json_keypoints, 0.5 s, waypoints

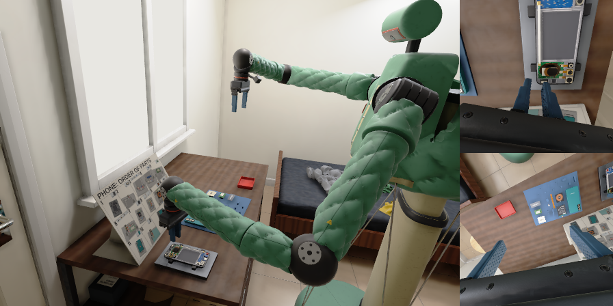R 681 82 504, 0 0 -100, 0 100 0, 110. L 733 517 68, -1 -2 -100, 11 99 -2, 19. Camera 262 1160 720, 36 -86 -36, -91 -41 6
{"right": {"points": [681.2, 81.8, 624.0, 680.9, 16.5, 504.1, 680.9, 146.5, 503.8]}, "left": {"points": [734.5, 519.1, 187.5, 734.9, 535.9, 67.2, 730.7, 497.4, 68.0]}}

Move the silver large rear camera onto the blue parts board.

{"right": {"points": [681.1, 81.5, 623.9, 681.0, 16.4, 504.0, 681.0, 146.4, 503.9]}, "left": {"points": [734.4, 577.0, 174.1, 731.6, 596.4, 54.1, 737.1, 558.0, 54.0]}}
